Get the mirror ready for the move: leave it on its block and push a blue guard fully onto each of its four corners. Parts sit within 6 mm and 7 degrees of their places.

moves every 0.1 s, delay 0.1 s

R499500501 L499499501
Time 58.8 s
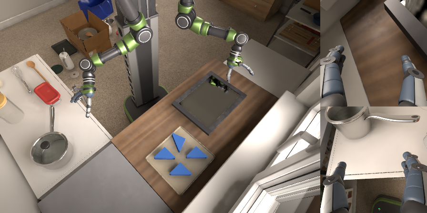C557 R390730393454570445429509570126t500425646i512574647m488574647e476665473 L626730449544576452410539479126t500575645i512426647m488426647e538672514

R508499496503497500500 L498490507499498501500
R521497489507493499500 L496477518498496502500
R535495480511488500500 L488462521496493503500
R545494474514484500500t500501500i500499500m500499500 L476451516495491504500t500499500i500501500m500501500
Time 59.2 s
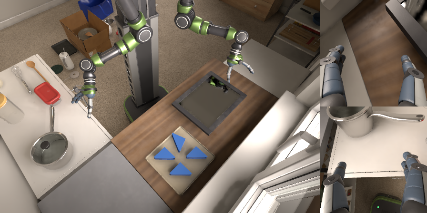C557 R392730392456571446428507569126t500425646i512574647m488574647e475664474 L625728451544576452410538477126t500575645i512426647m488426647e537672515

R550493468516482502500t500509500i500491500m500491500 L462450501494489504500t500491500i500509500m500509500
R553493462517481504500t500512500i500488500m500488500 L452454484493488504500t500488500i500512500m500512500
R554493456516483507500t500511500i500489500m500489500 L446463470492487504500t500489500i500511500m500511500
R555493452514486509500t500510499i500490499m500490499 L443469460492487504500t500489500i500511500m500511500
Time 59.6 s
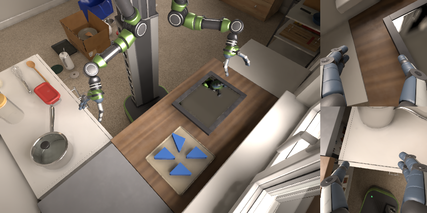C557 R409728382464580452416494553111t500435646i512563647m488563647e467664484 L615712452547575453412532464112t500565646i512436647m488436647e527671519

R555492448511491510500t500511500i500489500m500489500 L443475456491487504500t500489500i500511500m500511500
R555491446507495511500t500505500i500500499m500500499 L443479453491487504500t500495500i500501500m500501500
R554490444503500511500t500508501i500494501m500494501 L444482452490486504500t500492500i500505500m500505500
R553489443500504510500t500503500i500496500m500496500 L444483450490486504500t500497500
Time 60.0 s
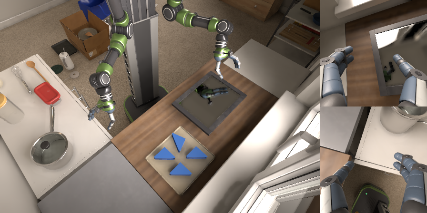C557 R425726366459581458413478543093t500445646i512556647m488556647e450668483 L598704438551573454418525449094t500555646i512444647m488444647e520669529

R552487442496508508500t500507500i500493500m500493500 L445484450490486503500t500497500i500504500m500504500
R550485442493512507500t500518499i500486500m500486500 L444485449490486503500t500498500
R549481442489514505500t500503500i500497500m500497500 L444485449490487502500t500487499i500509500m500509500
R547477443486516503500t500495500i500502500m500502500 L443485448490487502500t500499500i500502500m500502500
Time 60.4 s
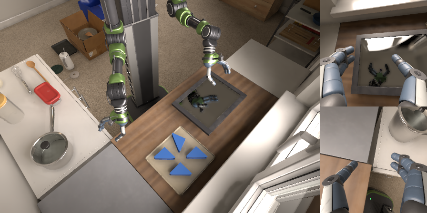C557 R440723348447575460419471551070t500458646i512545647m488545647e442671467 L581700423556570456426518435086t500551646i512448647m488448647e526668537

R544470448483515500500 L443485449490487501500t500494500i500507500m500507500
R540463456480515497500 L442485449490487501500t500506500i500497500m500497500
R534459469479512496500 L441484451490487501500
R526458484480510495500 L440483452490487501500
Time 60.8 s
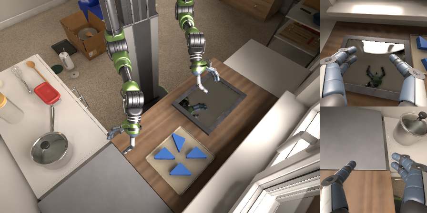C557 R454714332440567457430480568083t500449646i512549647m488549647e445671451 L565695407562566458436511424078t500547646i512453647m488453647e536670530

R517463496483507495500 L443483456491488501500
R510470503487504495500 L447483460492489500500
R505480505491502496500 L456485467493491500500
R503488504 L466488475495493500500
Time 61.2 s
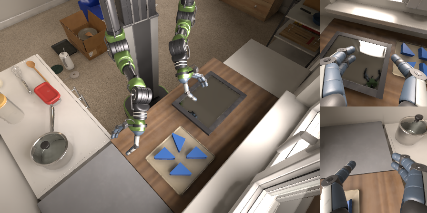C557 R459703330440563450434497575083t500449646i512549647m488549647e447671450 L548691393567563460447503416084t500551646i512450647m488450647e538672515

L477491484
L487495491498498500500
L495497497
hold
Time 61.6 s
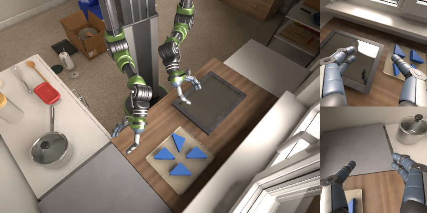C557 R460701330441562449435500576083t500449646i512549647m488549647e446671451 L540688387569561461451501413084t500551646i512450647m488450647e535671505

hold
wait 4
R500498502 L500499502
L500499503
hold
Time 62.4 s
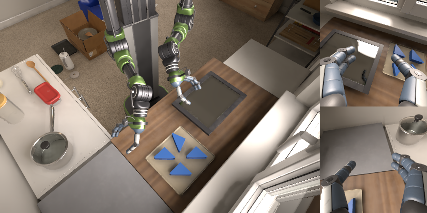C557 R460701330441562449435500576083t500449646i512549647m488549647e446671451 L540688387569561461451500413084t500551646i512450647m488450647e535671505

hold
hold
hold
B501495506
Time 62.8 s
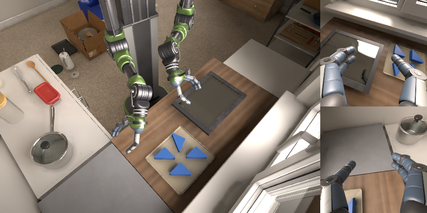C557 R460700331441562449435500576083t500449646i512549647m488549647e446671451 L540688387569561461451500413084t500551646i512450647m488450647e535671505

B502484520
B505469538
L497500498 B507457552
B509452557
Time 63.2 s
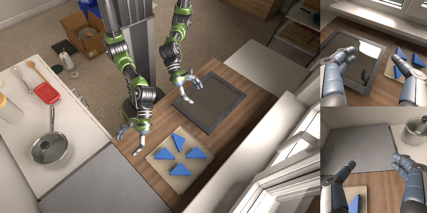C557 R468700325444561444429500571083t500449646i512549647m488549647e444671446 L544688388571561466457500410084t500551646i512450647m488450647e530671504

B508456553
B506467541
B503483522
hold
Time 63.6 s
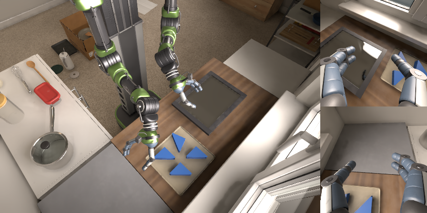C557 R477702311453563438420500560083t500449646i512549647m488549647e440671428 L544688382576561477470501405084t500551646i512450647m488450647e516671499

hold
hold
hold
hold
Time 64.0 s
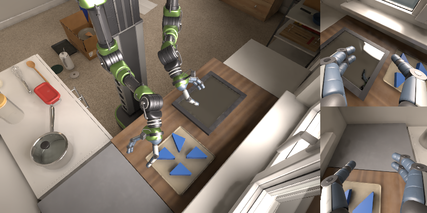C557 R480700314453561437420500560083t500449646i512549647m488549647e440671428 L547688386575561476470500404084t500551646i512450647m488450647e516671500

hold
hold
R500499502
hold
